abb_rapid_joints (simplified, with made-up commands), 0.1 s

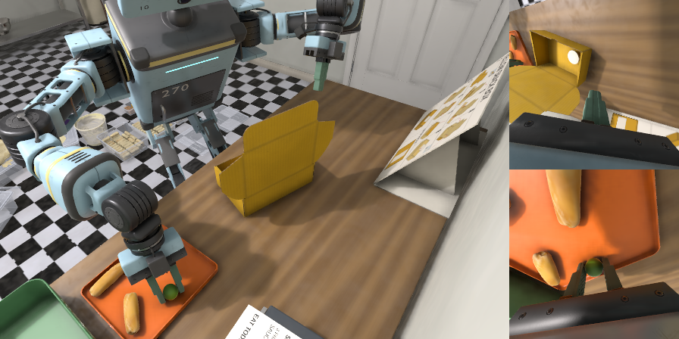R joints 127 40 -98 69 -96 68 -151, 710 -318 24, 34 0 -94, -3 100 -1, 30. L joints 127 63 -65 119 102 -87 64, 482 237 200, 28 -35 -89, -3 93 -38, 0. Torso joints 297. Base. Camera 1070 -312 642, -63 36 -69, 53 85 -4
T_ROB_R: MoveAbsJ [127.0,39.6,-97.7,69.1,-95.9,68.1,-150.5], v10, fine, tool0;
T_ROB_R: g_MoveTo 29.7;
T_ROB_L: MoveAbsJ [127.3,62.7,-64.6,118.6,102.1,-87.3,64.2], v10, fine, tool0;
T_ROB_L: g_MoveTo 0.0;
Set_torso [297.0];
Set_base [0.0,0.0,0.0];

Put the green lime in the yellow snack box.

T_ROB_R: MoveAbsJ [131.3,40.5,-96.3,72.8,-94.3,73.9,-148.7], v400, fine, tool0;
T_ROB_R: g_MoveTo 27.4;
Set_base [0.0,-0.2,0.0];
